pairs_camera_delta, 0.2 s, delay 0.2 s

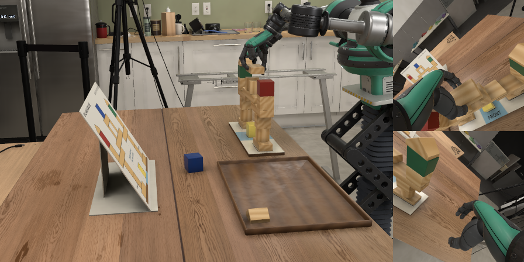R 268 -267 2272, 3 96 27, -99 6 -9, 56, tips 15 11 125, 24 82 126, 6 82 126, -10 40 66, -22 39 60. L 220 -248 1893, 3 96 27, 99 -5 9, 46, tips 14 -14 124, 24 -75 125, 6 -75 125, -10 -42 56, -22 -41 51. Base. Camera 580, -2 -96 -28

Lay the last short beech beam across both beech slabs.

R: position x=+0 y=-1 z=-1 grip=-1 thumb thumb_x=+0 thumb_y=-1 thumb_z=+0 index index_x=+0 index_y=+0 index_z=+0 middle middle_x=+0 middle_y=+0 middle_z=+0 ring ring_x=+0 ring_y=+0 ring_z=-1 little little_x=+0 little_y=+0 little_z=+0 | L: position x=+1 y=+12 z=+10 rotation rx=+0.4 ry=+0.0 rz=+0.2 grip=-14 thumb thumb_x=+1 thumb_y=-15 thumb_z=-2 index index_x=+0 index_y=+7 index_z=-1 middle middle_x=+0 middle_y=+8 middle_z=-2 ring ring_x=+0 ring_y=+0 ring_z=+0 little little_x=+1 little_y=+0 little_z=+0 | base forward=+0 left=+0 turn_left=+0.0
